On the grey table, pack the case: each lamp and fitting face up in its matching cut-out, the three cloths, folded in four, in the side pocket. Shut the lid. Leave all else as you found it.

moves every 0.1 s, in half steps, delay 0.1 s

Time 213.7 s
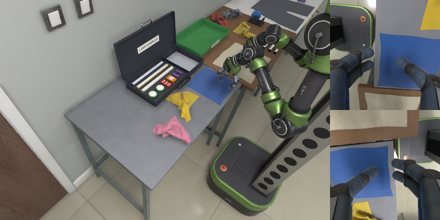C550 R627695513500600500577500436023t500480645i512519646m488520646e719667477 L591696470500600499423500563037t500528646i512474647m488474647e633669383

hold
hold
R500512500t500498500i500503500m500502500 L501512502
R496528501t500493500i500507500m500506500 L499528502
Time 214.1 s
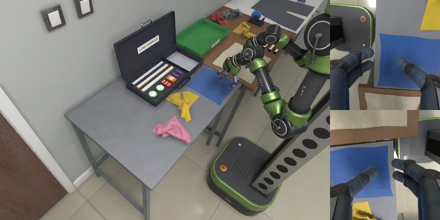C550 R627696513500600500577500436023t500479645i512520646m488520646e719667477 L591696470500600500423500563037t500528646i512474647m488474647e633669382

R490554501499498498500 L497554505
R486576502 L496574507499498498500
R482594503499498498500 L495592510
R482602503498498499500 L493600512499498498500
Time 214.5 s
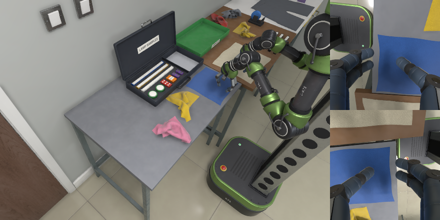C550 R625708513501600499577499437035t500473645i512526646m488525646e719667477 L590708471501600499422501563037t500528646i512474647m488474647e634668382

R482600503 L493598512
R484590503 L495590510499500498500
R488572501500498500500 L496570507
R492552500 L499552502
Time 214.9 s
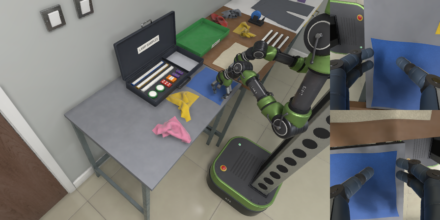C550 R622724514502600498578497438036t500473645i512526646m488526646e717668478 L589724473502600498422503562037t500528646i512474647m488474647e633669383

R498536499 L500536500
R499526498 L502528499
R501522498 L502522499
R502518499 L502518499
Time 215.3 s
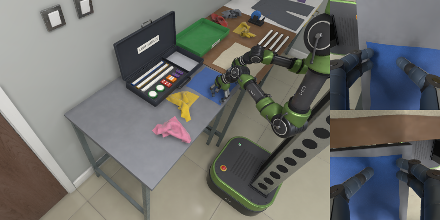C550 R621730514502600498579497438036t500473645i512526646m488526646e716668478 L589729473502600498422503562037t500528646i512474647m488474647e633669383

R502516499 L501514498
R502510499 L499510498
L500506500
R502502499
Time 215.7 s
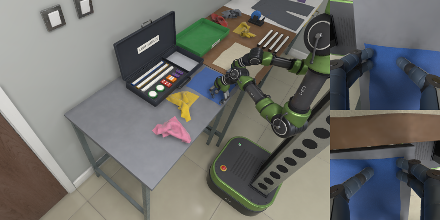C550 R621732514502600498578498438036t500473645i512526646m488526646e716668478 L589732473502600498422503563036t500527645i512474647m488474647e633669383

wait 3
Rt500500501 L501502498
R502502499
hold
R502504499
hold
Rt500499500
hold
hold
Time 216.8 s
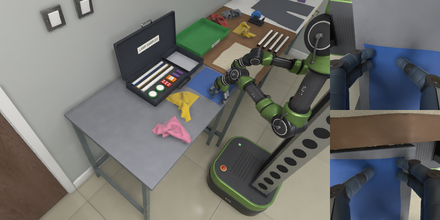C550 R621732514501600499579498438035t500474645i512526646m488526646e716668478 L589732473502600499422502563036t500527645i512474647m488474647e633669383

Rt500504500i500495500m500496500 Lt500495500i500505500m500505500
hold
Rt500505500m500496500 Li500505500m500505500
Rt500505500i500495500m500496500 L502502499t500495500i500505500m500505500
Ri500495500m500496500 Li500505500m500505500
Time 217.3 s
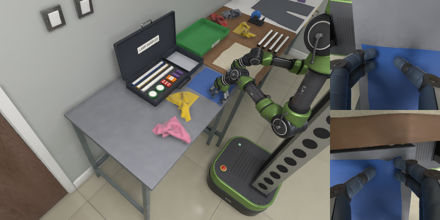C550 R621732514501600499579498438026t500477645i512521646m488521646e716668478 L589732473502600499422502563026t500522645i512479647m488479647e633669383

Rt500504500m500496500 Lt500496500i500505500m500505500
Rt500504500i500495500m500496500 Lt500496500i500505500m500505500
Rt500504500i500495500m500496500 L501502498t500496500i500505500m500505500
Rt500504500i500495500m500496500 Lt500496501i500505500m500505500
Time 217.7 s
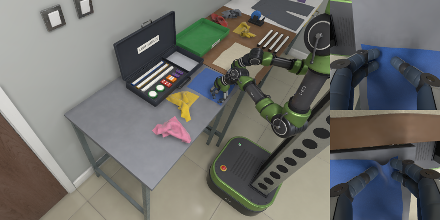C550 R621732514501600499579498438017t500481645i512515647m488516646e716668478 L589732473502600499422502563015t500517645i512485647m488485647e633669383

Rt500504500i500495500m500496500 Lt500496501i500505500m500505500
Rt500504500i500495500m500496500 Lt500496500i500505500m500505500
Rt500504500i500495500m500496500 Lt500495500i500505500m500505500
Rt500504500i500495500m500496500 Lt500495500i500506500m500505500
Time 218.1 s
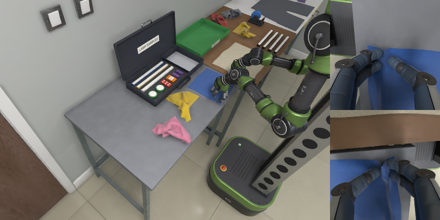C550 R621732514501600499578498438008t500485645i512510646m488512646e716668478 L589732473502600499422502563004t500512645i512490647m488490647e633669383

Rt500504500i500495500m500496500 Lt500495500i500506500m500506500
Rt500504500i500495500m500496500 Lt500495500i500506500m500506500
Rt500504500i500495500m500495500 Lt500494500i500506500m500506500
Rt500504500i500495500m500495500 Lt500494499i500506499m500506499
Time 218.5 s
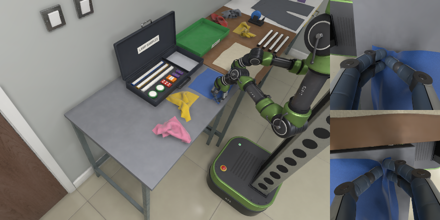C550 R621732514502600498578498438000t500490645i512504646m488508646e716668478 L589732473502600499422502563000t500508646i512494648m488495648e633669383

Rt500504500i500496500m500495500 Lt500494497i500506497m500506497
Rt500505500m500495500 Lt500484492i500513494m500513494
Rt500501500i500499500m500494500 Lt500477487i500519490m500518490
Rt500509495i500492496m500492496 Lt500477486i500519490m500519490
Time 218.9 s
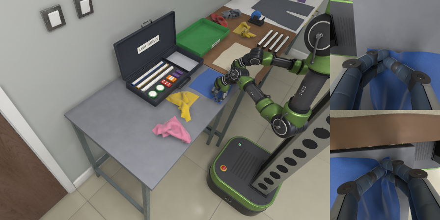C550 R621732514502600499578498438000t500491646i512504647m488505648e716668478 L589732473502600498422503563000t500503645i512499646m488499646e633669383

Rt500518490i500484492m500486492 Lt500479487
Rt500525486i500480489m500481489 Lt500480488m500517491
Rt500524487m500482490 Li500516491
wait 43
L500498500
L500494500
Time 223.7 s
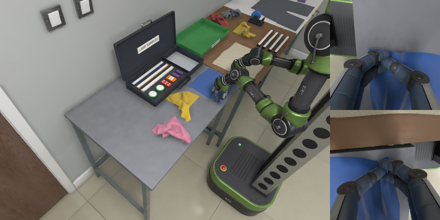C550 R621732514502600498578498438000t500492645i512502646m488503646e716668478 L589732473502600498422503562000t500502644i512500646m488500646e633669383

L500490500
L502488499
L502488499
L502490499
